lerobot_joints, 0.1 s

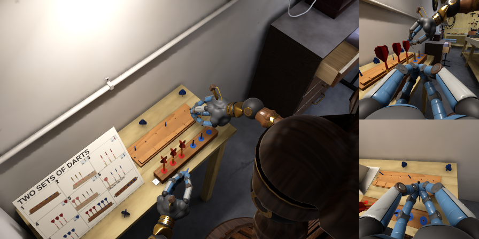R joints 8 -19 -11 104 20 -37 118, 597 -118 130, 74 28 -61, -30 -68 -67, 0, tips 0 -10 179, 11 0 179, 0 10 179, -10 0 179. L joints -10 -15 24 68 102 -83 9, 427 112 94, 42 -91 0, -64 -30 71, 0, tips 0 8 179, 10 -1 179, 0 -11 179, -9 0 178. Torso joints 711. Base. Camera 46 575 1431, 37 -40 -84, -70 -71 3
{"right_j1.pos": 8.0, "right_j2.pos": -18.7, "right_j3.pos": -11.0, "right_j4.pos": 104.3, "right_j5.pos": 20.2, "right_j6.pos": -37.1, "right_j7.pos": 117.5, "right_grip.pos": 0, "right_thumb_x.pos": 0.0, "right_thumb_y.pos": -9.9, "right_thumb_z.pos": 178.8, "right_index_x.pos": 10.8, "right_index_y.pos": -0.4, "right_index_z.pos": 179.3, "right_middle_x.pos": 0.3, "right_middle_y.pos": 9.9, "right_middle_z.pos": 178.9, "right_ring_x.pos": -10.4, "right_ring_y.pos": 0.4, "right_ring_z.pos": 178.8, "left_j1.pos": -10.4, "left_j2.pos": -14.7, "left_j3.pos": 23.8, "left_j4.pos": 68.1, "left_j5.pos": 102.0, "left_j6.pos": -83.3, "left_j7.pos": 9.5, "left_grip.pos": 0, "left_thumb_x.pos": 0.0, "left_thumb_y.pos": 8.2, "left_thumb_z.pos": 178.6, "left_index_x.pos": 9.5, "left_index_y.pos": -0.8, "left_index_z.pos": 179.3, "left_middle_x.pos": -0.4, "left_middle_y.pos": -10.8, "left_middle_z.pos": 178.8, "left_ring_x.pos": -9.3, "left_ring_y.pos": -0.4, "left_ring_z.pos": 178.3, "t1.pos": 711.4, "forward.pos": 0.0, "left.pos": 0.0, "turn_left.pos": 0.0}

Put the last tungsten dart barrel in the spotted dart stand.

{"right_j1.pos": 4.4, "right_j2.pos": -24.1, "right_j3.pos": -9.5, "right_j4.pos": 101.5, "right_j5.pos": 26.1, "right_j6.pos": -16.3, "right_j7.pos": 111.5, "right_grip.pos": 0, "right_thumb_x.pos": 0.0, "right_thumb_y.pos": 1.2, "right_thumb_z.pos": 172.3, "right_index_x.pos": -7.7, "right_index_y.pos": 0.4, "right_index_z.pos": 167.7, "right_middle_x.pos": 0.1, "right_middle_y.pos": -7.5, "right_middle_z.pos": 168.2, "right_ring_x.pos": 7.9, "right_ring_y.pos": 0.3, "right_ring_z.pos": 167.4, "left_j1.pos": -10.4, "left_j2.pos": -14.6, "left_j3.pos": 23.8, "left_j4.pos": 68.0, "left_j5.pos": 101.9, "left_j6.pos": -83.2, "left_j7.pos": 9.5, "left_grip.pos": 0, "left_thumb_x.pos": -1.0, "left_thumb_y.pos": 1.3, "left_thumb_z.pos": 175.0, "left_index_x.pos": 1.0, "left_index_y.pos": -2.7, "left_index_z.pos": 174.8, "left_middle_x.pos": -1.1, "left_middle_y.pos": 3.9, "left_middle_z.pos": 170.0, "left_ring_x.pos": 2.6, "left_ring_y.pos": -1.4, "left_ring_z.pos": 171.3, "t1.pos": 711.3, "forward.pos": 0.0, "left.pos": 0.0, "turn_left.pos": 0.0}
